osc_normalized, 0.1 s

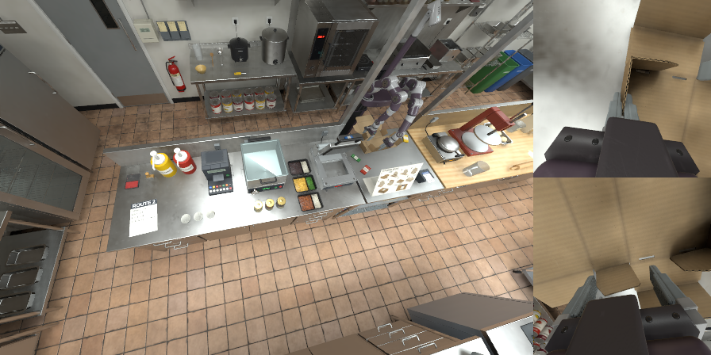R 324 -137 62, -1 0 -100, 100 4 -1, 94. L 493 -53 49, 4 -38 -92, -100 -6 -2, 7. Base. Camera 1307 -1551 1540, -41 14 -90, 21 98 6

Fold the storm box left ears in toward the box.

[0.049, 0.000, 0.035, 0.001, 0.005, 0.000, -1.00, 0.000, 0.000, 0.000, 0.000, 0.000, 0.000, 1.00, 0.000, 0.000, 0.000]
